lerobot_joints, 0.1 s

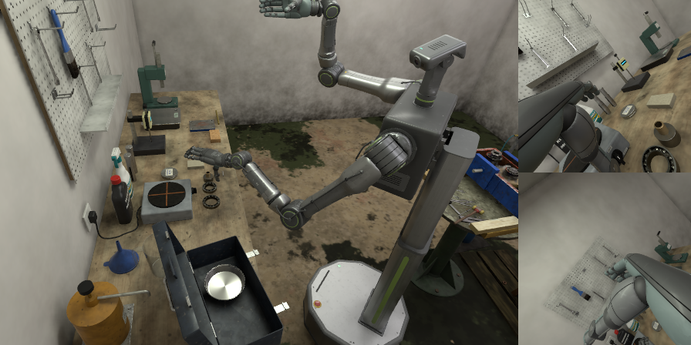R joints 81 21 100 44 -81 102, 705 -7 827, 20 98 -4, 98 -20 2, 114, tips 18 -13 147, 25 124 148, 5 125 149, -15 125 145, -33 123 122. L joints 30 14 88 -6 -51 17, 839 328 156, 51 12 -85, -85 -8 -52, 114, tips 18 34 134, 25 -145 134, 5 -146 134, -15 -146 130, -34 -141 108. Torso joints 896. Camera -31 1230 1125, 41 -66 -62, -83 -56 5
{"right_j1.pos": 81.1, "right_j2.pos": 20.8, "right_j3.pos": 100.5, "right_j4.pos": 43.6, "right_j5.pos": -80.7, "right_j6.pos": 102.1, "right_grip.pos": 100, "right_thumb_x.pos": 17.7, "right_thumb_y.pos": -12.6, "right_thumb_z.pos": 147.0, "right_index_x.pos": 25.1, "right_index_y.pos": 124.1, "right_index_z.pos": 148.4, "right_middle_x.pos": 4.7, "right_middle_y.pos": 124.6, "right_middle_z.pos": 149.1, "right_ring_x.pos": -14.9, "right_ring_y.pos": 125.1, "right_ring_z.pos": 144.7, "right_little_x.pos": -33.4, "right_little_y.pos": 122.9, "right_little_z.pos": 122.4, "left_j1.pos": 29.6, "left_j2.pos": 14.0, "left_j3.pos": 87.9, "left_j4.pos": -5.6, "left_j5.pos": -50.6, "left_j6.pos": 17.0, "left_grip.pos": 100, "left_thumb_x.pos": 18.0, "left_thumb_y.pos": 34.4, "left_thumb_z.pos": 134.2, "left_index_x.pos": 24.9, "left_index_y.pos": -145.3, "left_index_z.pos": 133.8, "left_middle_x.pos": 4.5, "left_middle_y.pos": -145.8, "left_middle_z.pos": 134.3, "left_ring_x.pos": -15.1, "left_ring_y.pos": -146.4, "left_ring_z.pos": 130.2, "left_little_x.pos": -34.3, "left_little_y.pos": -140.9, "left_little_z.pos": 108.3, "t1.pos": 896.1}

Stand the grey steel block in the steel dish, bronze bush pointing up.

{"right_j1.pos": 81.1, "right_j2.pos": 20.9, "right_j3.pos": 100.5, "right_j4.pos": 43.6, "right_j5.pos": -80.7, "right_j6.pos": 102.1, "right_grip.pos": 100, "right_thumb_x.pos": 17.7, "right_thumb_y.pos": -12.6, "right_thumb_z.pos": 147.0, "right_index_x.pos": 25.1, "right_index_y.pos": 124.1, "right_index_z.pos": 148.4, "right_middle_x.pos": 4.7, "right_middle_y.pos": 124.6, "right_middle_z.pos": 149.1, "right_ring_x.pos": -14.9, "right_ring_y.pos": 125.1, "right_ring_z.pos": 144.7, "right_little_x.pos": -33.4, "right_little_y.pos": 122.9, "right_little_z.pos": 122.4, "left_j1.pos": 37.5, "left_j2.pos": 4.8, "left_j3.pos": 77.5, "left_j4.pos": -21.4, "left_j5.pos": -60.4, "left_j6.pos": 31.4, "left_grip.pos": 100, "left_thumb_x.pos": 17.7, "left_thumb_y.pos": 35.2, "left_thumb_z.pos": 133.9, "left_index_x.pos": 24.9, "left_index_y.pos": -145.3, "left_index_z.pos": 133.9, "left_middle_x.pos": 4.6, "left_middle_y.pos": -146.3, "left_middle_z.pos": 134.7, "left_ring_x.pos": -15.0, "left_ring_y.pos": -146.0, "left_ring_z.pos": 129.7, "left_little_x.pos": -34.6, "left_little_y.pos": -142.3, "left_little_z.pos": 106.9, "t1.pos": 896.2}
